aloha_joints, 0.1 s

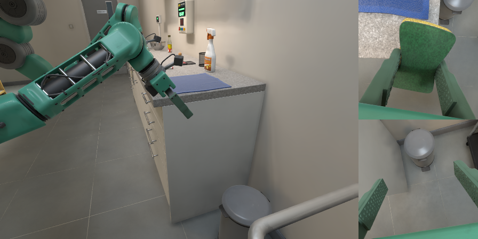R joints -25 -52 79 87 136 98 -7, 444 -90 973, 58 0 -82, 0 -100 0, 104. L joints -3 -30 59 102 118 150 109, 413 219 1012, 32 -1 -95, -20 -98 -6, 49. Torso joints 297. Base. Camera 273 -613 1209, 26 85 -46, 95 -31 -3
[-0.047, -0.515, 1.034, 1.786, 2.057, 2.614, 1.895, 0.47, -0.443, -0.915, 1.385, 1.515, 2.370, 1.702, -0.115, 1.00, 0.297, 0.000, 0.000, 0.000]

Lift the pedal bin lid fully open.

[-0.049, -0.512, 1.034, 1.782, 2.056, 2.615, 1.897, 0.44, -0.439, -0.913, 1.386, 1.513, 2.372, 1.703, -0.119, 1.00, 0.297, 0.040, -0.021, 0.000]
